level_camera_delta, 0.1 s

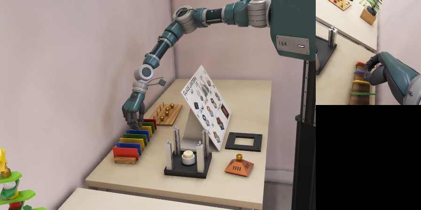R -133 576 1261, 1 100 -1, -52 -1 -86, 15, tips 15 32 125, 24 62 126, 6 62 126, -10 40 66, -21 39 60. Base. Camera 714, -3 36 93, 100 9 0

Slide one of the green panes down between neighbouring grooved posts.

R491505523500484501499t500500500i500500500m500500500r500500500l501500499 B500500500
